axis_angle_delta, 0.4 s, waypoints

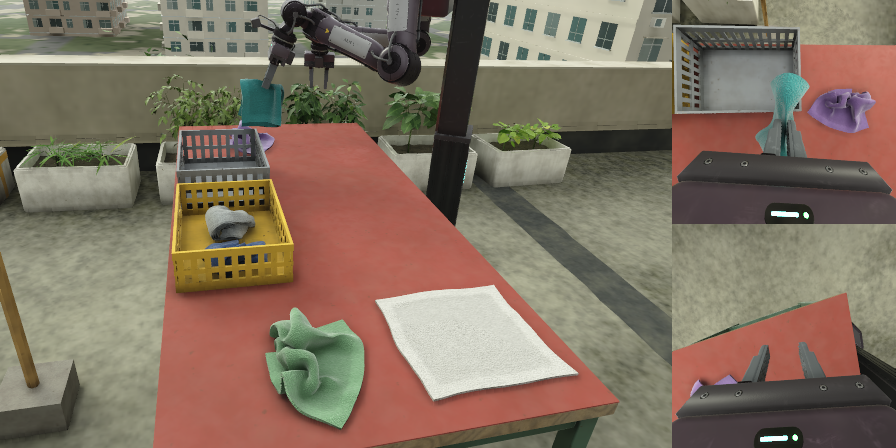R 425 -209 962, 3 -8 -100, -96 -29 -1, 42. L 428 278 1061, 34 14 -93, 42 -91 2, 8. Base. Camera -169 1646 1391, 23 -86 -47, -96 -28 5

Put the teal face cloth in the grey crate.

right position: 0.0 0.0 0.0; gripper: 4.1
left position: 2.7 15.0 -0.6; rotation: -0.18 0.58 0.79 6.2; gripper: 0.4
base: 0.0 0.0 0.0
